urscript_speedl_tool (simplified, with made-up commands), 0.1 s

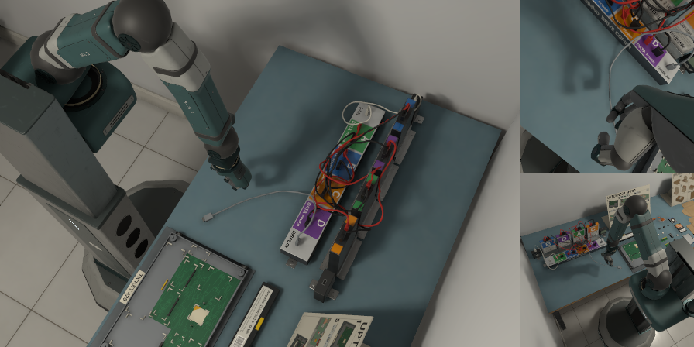R -191 1342 665, -54 79 28, 70 61 -37, 10, tips 17 29 106, 18 65 107, 6 44 73. Base. Camera 1431, -7 89 45, 100 7 0

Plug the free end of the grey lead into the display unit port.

speedl(in_tool([-0.018, -0.007, 0.023, 0.20, -0.38, -0.60]), a=5)
rq_move(220)
set_thumb([0.000, 0.000, 0.000])
set_index([0.000, 0.000, 0.000])
set_middle([0.000, 0.000, 0.000])
set_base([0.000, 0.000, 0.00])
